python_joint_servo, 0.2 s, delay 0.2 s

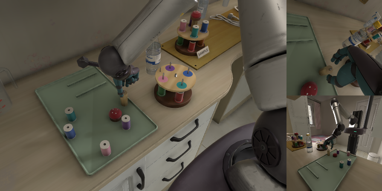R joints 30 62 45 108 70 -61 -48, 545 -32 89, 0 0 -100, 67 -74 0, 39, tips 15 20 125, 23 74 125, 7 74 126, -10 40 66, -21 39 60. Torso joints 755. Base. Camera 80 247 613, 54 -43 -72, -61 -79 2
arm.servo_j([0.523, 1.077, 0.786, 1.891, 1.226, -1.059, -0.844])
arm.gripper.move(0.039)
arm.move_thumb(0.015, 0.020, 0.125)
arm.move_index(0.023, 0.074, 0.125)
arm.move_middle(0.007, 0.074, 0.126)
arm.move_ring(-0.010, 0.040, 0.066)
arm.move_little(-0.021, 0.039, 0.060)
torso.move(0.755)
base.move(0.000, 0.000, 0.000)

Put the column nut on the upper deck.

arm.servo_j([0.505, 1.144, 0.753, 1.867, 1.165, -1.062, -0.798])
arm.gripper.move(0.008)
arm.move_thumb(0.015, 0.034, 0.123)
arm.move_index(0.024, 0.063, 0.125)
arm.move_middle(0.006, 0.062, 0.124)
arm.move_ring(-0.010, 0.040, 0.065)
arm.move_little(-0.021, 0.039, 0.059)
torso.move(0.754)
